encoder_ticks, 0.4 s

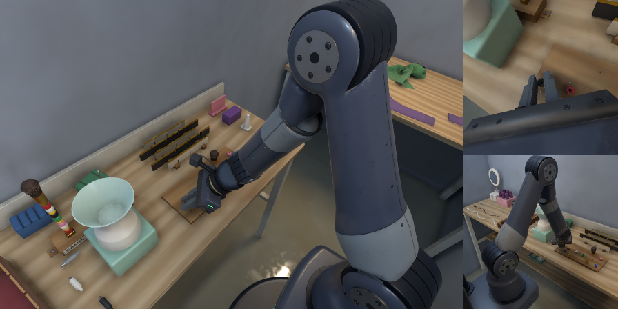R joints 15 43 114 -80 -30 -144, 500 -1 44, 53 37 -76, 58 -82 0, 14. Torso joints 512. Base. Camera 225 267 659, 33 -59 -73, -82 -56 8
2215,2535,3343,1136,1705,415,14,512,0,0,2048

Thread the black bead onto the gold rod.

2202,2474,3215,747,1596,723,10,512,0,0,2048
